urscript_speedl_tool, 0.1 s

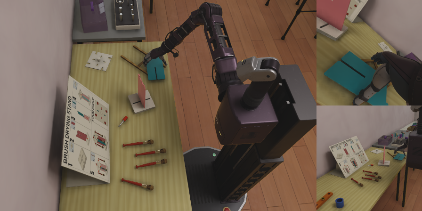R 48 1198 1028, -3 100 -8, -99 -4 -11, 81, tips 13 -21 98, 18 97 99, 3 99 99, -10 98 98, -24 95 80. Base. Camera 1240, 4 84 53, 100 -5 0

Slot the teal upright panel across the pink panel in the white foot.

speedl(in_tool([-0.005, -0.003, 0.030, -0.01, 0.00, -0.03]), a=5)
rq_move(0)
set_thumb([0.000, 0.032, 0.016])
set_index([0.000, 0.000, 0.000])
set_middle([0.000, 0.000, 0.000])
set_ring([0.000, 0.000, 0.000])
set_little([0.000, 0.000, 0.000])
set_base([0.000, 0.000, 0.00])
